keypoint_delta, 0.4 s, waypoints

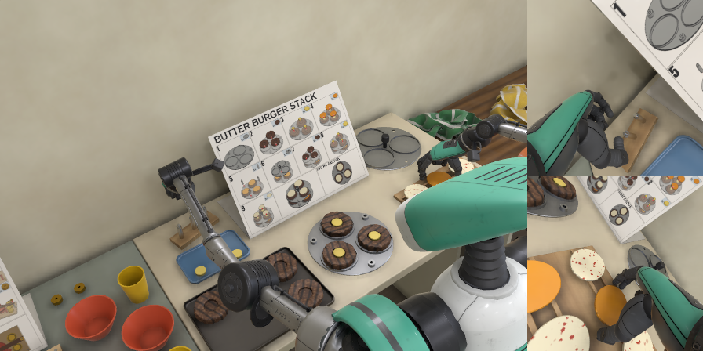R 395 1012 1127, 1 100 0, -88 1 47, 80, tips 15 -1 124, 24 94 126, 6 94 125, -10 40 66, -22 39 60. L -300 933 1018, 0 100 -1, 29 -1 -96, 22, tips 17 -21 106, 16 -73 108, 6 -43 74, -10 -40 66, -21 -39 60. Base. Camera 1038, -7 64 76, 99 11 0

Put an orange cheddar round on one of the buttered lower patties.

R500500500496500502504500498t500503500i500499500m500498500r500500500l500500500 L501499501501501495498501503t500500500i500500500m500500500r500500500l500500500 B500500500
